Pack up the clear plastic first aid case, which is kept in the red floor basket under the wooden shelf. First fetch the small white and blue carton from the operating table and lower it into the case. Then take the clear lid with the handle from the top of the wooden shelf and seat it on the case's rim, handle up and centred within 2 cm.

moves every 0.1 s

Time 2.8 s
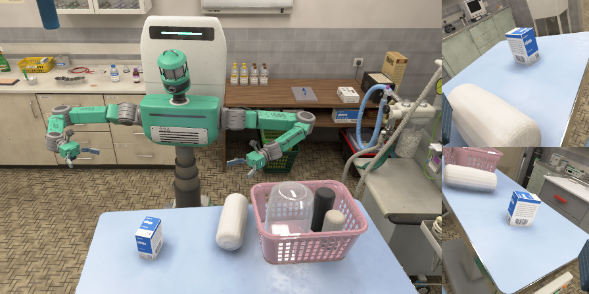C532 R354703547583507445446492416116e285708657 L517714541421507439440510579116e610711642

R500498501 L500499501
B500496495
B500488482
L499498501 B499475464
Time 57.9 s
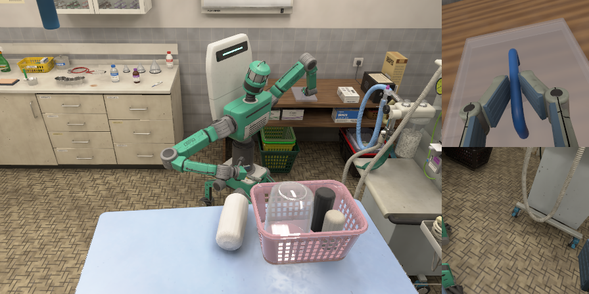C532 R549793639586534537540500408116e425776653 L679782917500538593600500500010e652690829

hold
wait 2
L499497500
L499488500
L500477498500501500500
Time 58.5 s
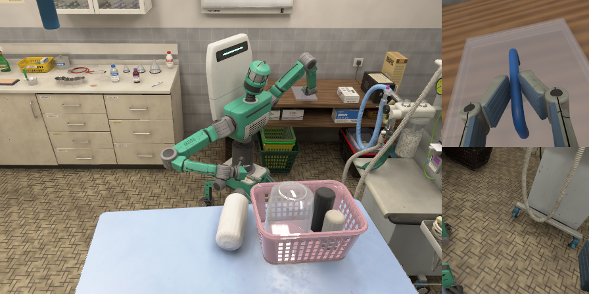C532 R550793639586534537540500408116e425776653 L679779917500538593600500500010e651689828

L501470489500503500500
L502470477501505500500
L505478462501507500500
L506486452500509500500
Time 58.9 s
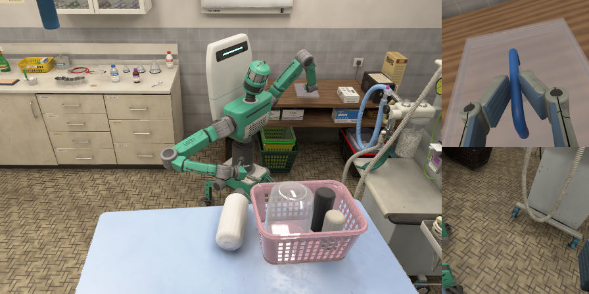C532 R549793639586534537540500408116e425776653 L680769905508537592600500491010e643681819

L507491447500510500500
L507493447500511500500
L509494447500512500500e482492466
L512494448500512500500
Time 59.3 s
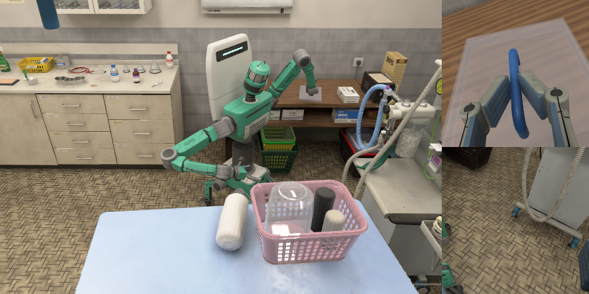C532 R549793639586534537540500408116e425776653 L684766883523537590597500475010e635677806

L517495449500513500500
L522497450500515500500
L528499455499517500500
L534500459499518500500
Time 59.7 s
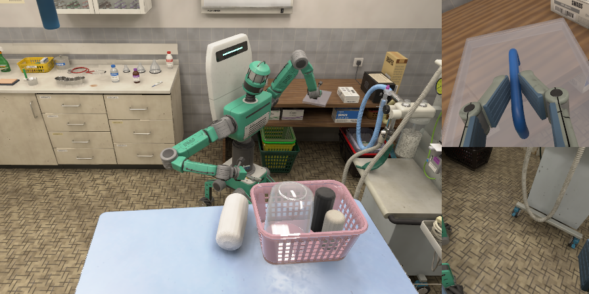C532 R549794639586534537540500408116e425776653 L693765863542537583589500455010e629675796

L540502465499518500500
L543504470500519500500
L545505476500519500500e513505508
L546505479500519500500e516506514
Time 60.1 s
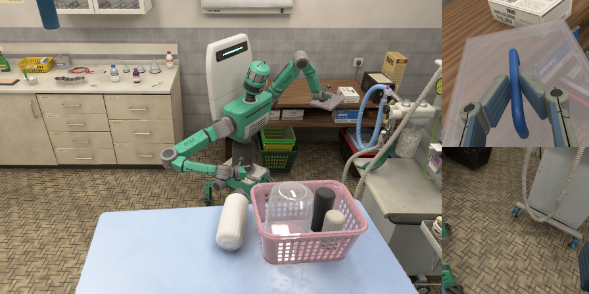C532 R549794639586534537540500408116e425776653 L711767850561537570575500434010e632676796

L547506480499519500500e517506519
L547506480499519500500e518507523
L547506480499519500500e519507535
L545505480500519499500e519508543
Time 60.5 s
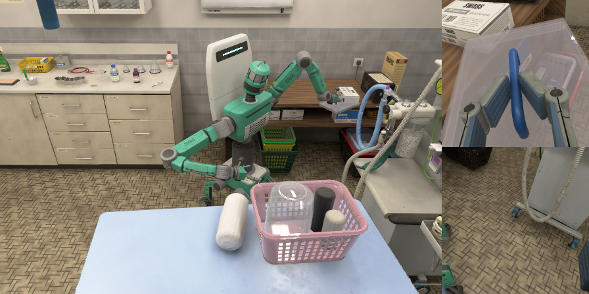C532 R549794639586534537540500408116e425776653 L730770841577538551555500416010e639679805

L540504484500517499500
L534503486500514499500
L525502489500511500500
L516501494500507500500e507507520
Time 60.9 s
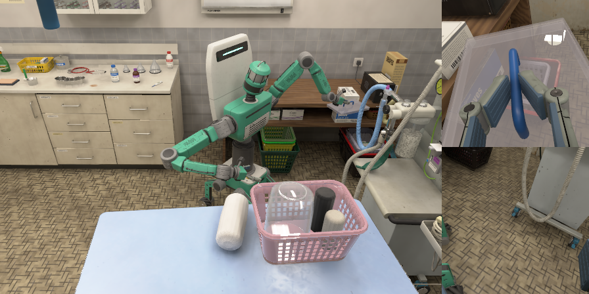C532 R549793639586534537540500408116e425776653 L743771835585537536539501408010e645683816

L508499498499504500500e504504516
L503499500e502502507
hold
hold
hold
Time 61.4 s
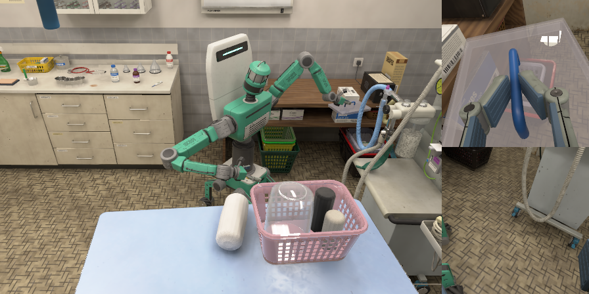C532 R549793639586534537540500408116e425776653 L744771834586538534537500407010e646684820

B503503500
B510507500
B517513500
L502502502500500500500 B524519500
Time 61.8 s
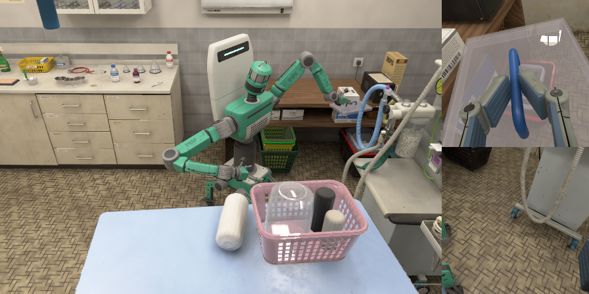C532 R553794638586534537540500408116e429776653 L748771834586538534537500407010e651684820

B531525499
B537529499
B542533499
B547536500
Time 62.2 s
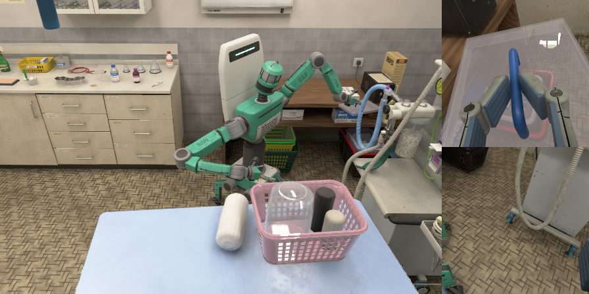C532 R572793639586534537539500408116e448776653 L767772834586538534536500407010e670684821

B551539500
B554542499
B557544499
B558545499
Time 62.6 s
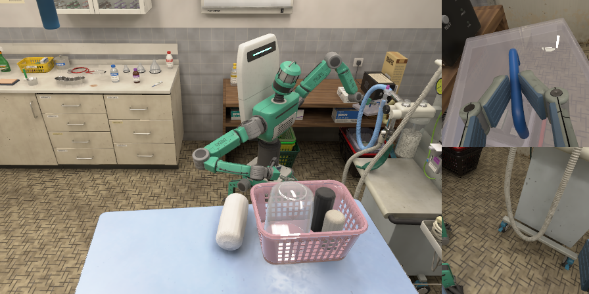C532 R600793638586534537539500408116e476776653 L795771833586537534536500407010e698684820

L500499501 B558545499
B558545499
B556544500
B554542500
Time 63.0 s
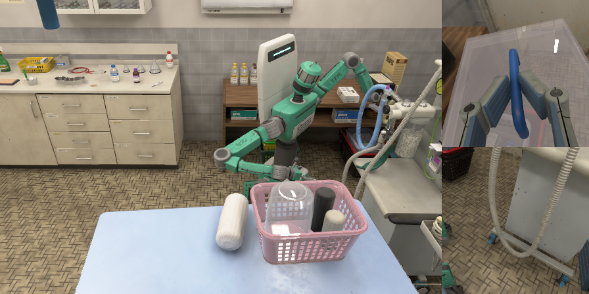C532 R630794638586534537539500408116e506776652 L826772832586538534536500407010e728684819

B551539499
B547536499
B542533500
B537529500
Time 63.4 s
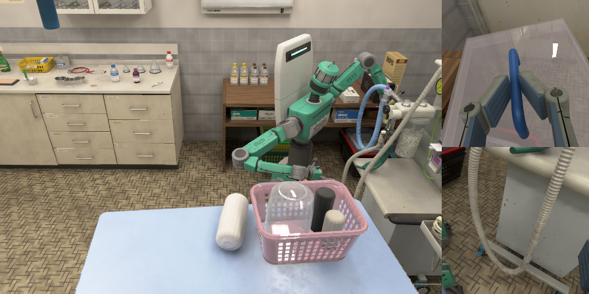C532 R655793637586534537539500408116e531776652 L851772831586538533536500407010e753684818

B531524499
B524518499
B517513500
B510508500
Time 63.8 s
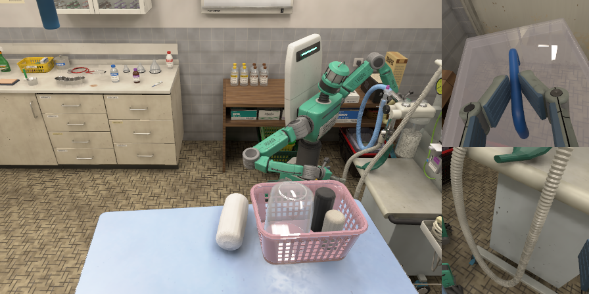C532 R669793637586534537539500408116e544776652 L865772831586538533536500407010e766683817

hold
hold
hold
hold
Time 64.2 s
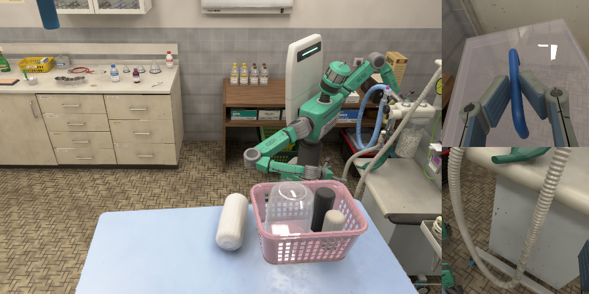C532 R669793637587534536539500408116e545776652 L866771830587538533536500407010e768683817

hold
hold
hold
L497510501
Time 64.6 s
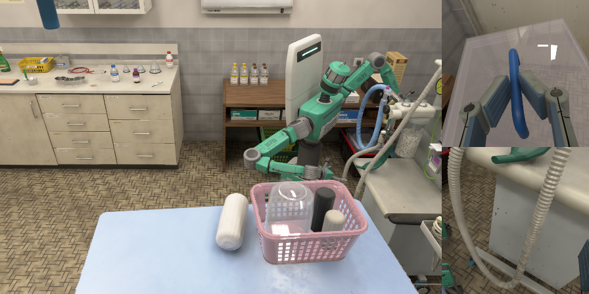C532 R670793637587534536539500408116e545776652 L866772830587538533536500407010e768684817

L494524501e514514515
L492539502e523523524
L491548502e527532530
L489553502e529541540
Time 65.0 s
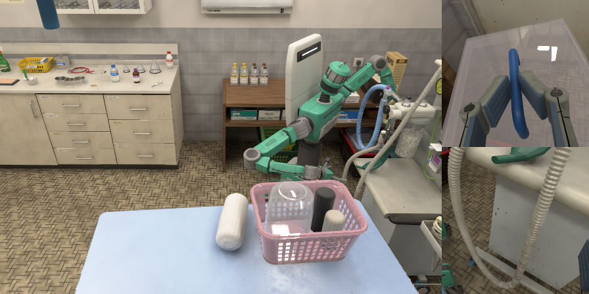C532 R669793637587534537539500408116e545776652 L863786831587537533536500407010e776692826

L489554502500499500500e527547541
L489553502e524553542
L489553501e521559540
L489553501e518557531
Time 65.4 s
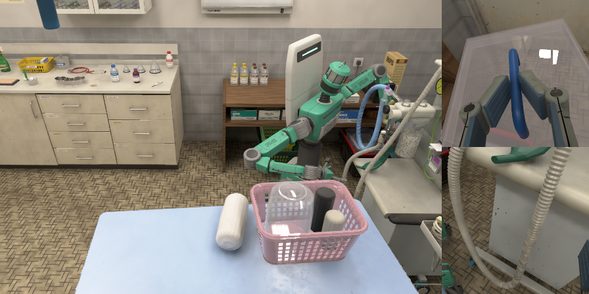C532 R670793637587534536539500408116e545776652 L859809831586537535537501407010e787714843

L488553501499500500500e515558524
L488553501e513555515
L488552502500499500500e514549501
L486553502500496500500e514548492
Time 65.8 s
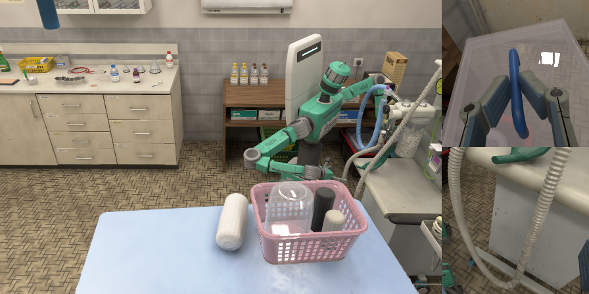C532 R670793637587534536539500408116e545776652 L854832832586537536538500408010e793736848

L483550504500492500500e512547489
L480543508499487500500e511541483
L479536509499483500500
L480530508500481501500
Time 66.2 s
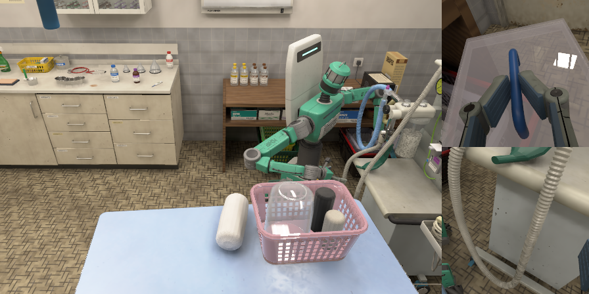C532 R670793637587534536539500408116e545776652 L847851834579537550554499416010e798753841

L480527510500481501500e503529489
L481523513500481500500e500527495
L482520517500481500500
L485516518499482500500
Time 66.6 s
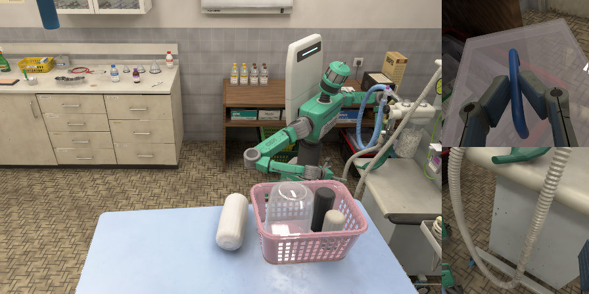C532 R670793637587534536539500408116e545776652 L839862840562537570575500434010e799764837

L486512521499481500500
L487508524500481500500
L488506524500481500500
L488506526500481500500
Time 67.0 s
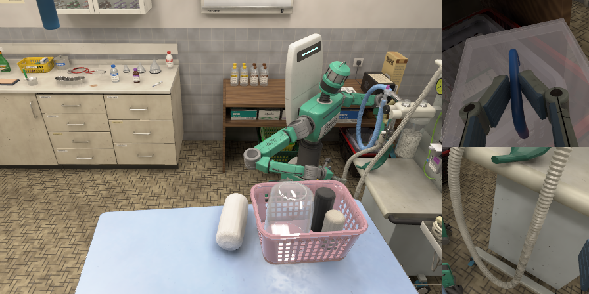C532 R670793637587534536539500408116e545776652 L834866849541537583590500456010e798769837

L489506525500481500500
L489507525500482500500
L489506524500482500500
L490505522500484500500
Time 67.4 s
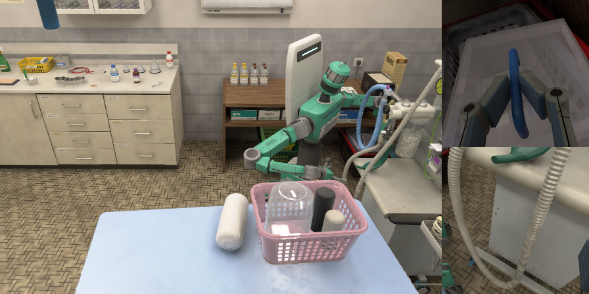C532 R670793637587534536539500408116e545776652 L830870860517537591598500482010e797773838

L491504518500486500500
L493503513500490500500
L496501509500493500500
L498500505
